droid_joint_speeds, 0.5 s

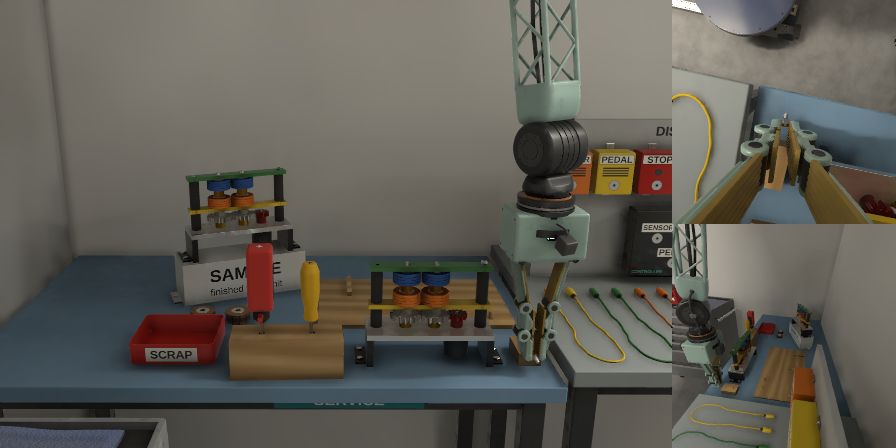R joints -2 56 135 0 -10 -153, 550 17 23, 0 0 -100, 42 91 0, 9. Torso joints 328. Camera -236 840 563, 84 -47 -29, -49 -87 0

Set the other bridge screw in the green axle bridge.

[-0.10, -0.17, -0.10, -0.48, 0.42, 0.75, 1.00, 0.000]
